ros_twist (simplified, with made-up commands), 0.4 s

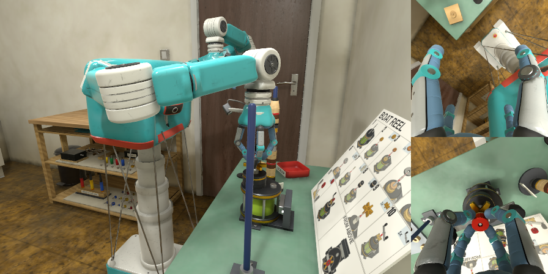R 485 -275 166, -1 -1 -100, 92 39 -1, 24, tips 0 -17 123, 20 0 123, 0 20 123, -18 0 124. L 275 84 307, 0 0 -100, 0 -100 0, 126, tips 0 73 123, 73 0 123, 0 -73 123, -73 0 123. Base. Camera 560 -841 372, -33 91 -27, 94 33 -2

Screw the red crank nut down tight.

right_twist: {linear: {x: 0.001, y: 0.002, z: 0.000}, angular: {x: 0.00, y: 0.00, z: 0.28}}
right_gripper: {position: 0.005}
right_thumb: {thumb_x: 0.000, thumb_y: 0.051, thumb_z: -0.036}
right_index: {index_x: -0.082, index_y: 0.000, index_z: -0.054}
right_middle: {middle_x: 0.000, middle_y: -0.084, middle_z: -0.058}
right_ring: {ring_x: 0.076, ring_y: 0.000, ring_z: -0.057}
left_twist: {linear: {x: 0.000, y: 0.000, z: 0.000}, angular: {x: 0.00, y: 0.00, z: 0.00}}
left_gripper: {position: 0.126}
left_thumb: {thumb_x: 0.000, thumb_y: 0.000, thumb_z: 0.000}
left_index: {index_x: 0.000, index_y: 0.000, index_z: 0.000}
left_middle: {middle_x: 0.000, middle_y: 0.000, middle_z: 0.000}
left_ring: {ring_x: 0.000, ring_y: 0.000, ring_z: 0.000}
cmd_vel: {linear: {x: 0.000, y: 0.000}, angular: {z: 0.000}}
